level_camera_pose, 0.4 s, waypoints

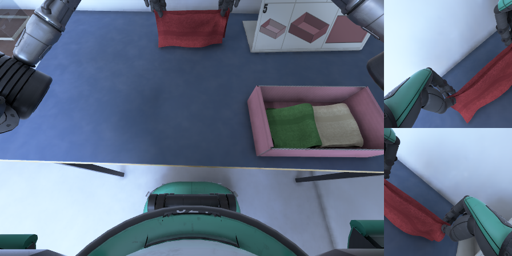R 99 273 543, -6 99 11, -10 -11 99, 3, tips 14 36 124, 19 54 126, 4 54 126, -12 47 121, -28 49 109. L -103 275 547, 7 99 10, -17 11 -98, 3, tips 17 -33 125, 25 -50 126, 5 -52 127, -12 -48 122, -27 -49 109. Base. Head 0 52. Camera 387, 0 91 40, 100 0 0
R525568386494599511490489599003t500500500i500500500m500500500r500500500l500500500 L474569387507599510483511402003t500500500i500500500m500500500r500500500l500500500 B500500500 E500500

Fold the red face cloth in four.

R524562378494599513488486598000t503522491i500485494m501493496 L473564379506599512484513402000t501475491i494514495m500509495
